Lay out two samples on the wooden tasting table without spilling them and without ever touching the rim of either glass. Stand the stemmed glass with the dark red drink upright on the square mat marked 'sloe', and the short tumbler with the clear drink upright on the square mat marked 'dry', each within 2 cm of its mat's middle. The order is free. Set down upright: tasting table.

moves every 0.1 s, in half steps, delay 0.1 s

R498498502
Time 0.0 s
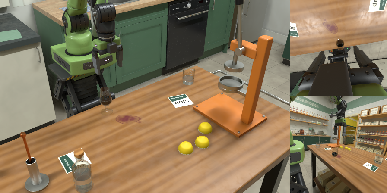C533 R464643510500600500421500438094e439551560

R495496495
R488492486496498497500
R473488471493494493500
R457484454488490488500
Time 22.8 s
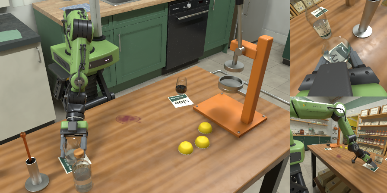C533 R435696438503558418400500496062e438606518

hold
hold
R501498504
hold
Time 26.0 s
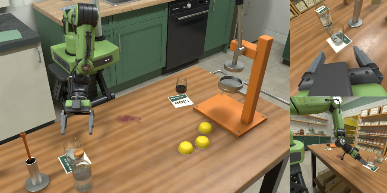C533 R434688462502558418400500497094e443592524

hold
hold
hold
R498498500
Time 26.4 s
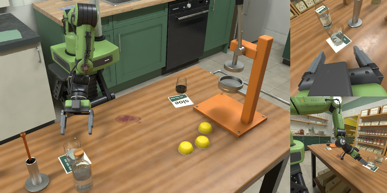C533 R434688462502558418400500497094e443592524

hold
R498498502
hold
hold
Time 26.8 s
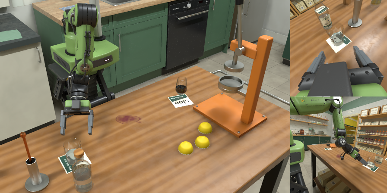C533 R434688462502558418400500497094e443592524

hold
hold
hold
hold
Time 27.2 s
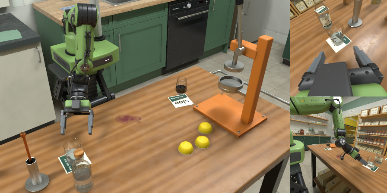C533 R434688462502558418400500497094e443592524

hold
hold
hold
hold
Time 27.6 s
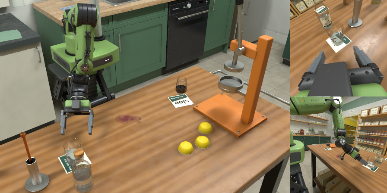C533 R434688462502558418400500497094e443592524

done
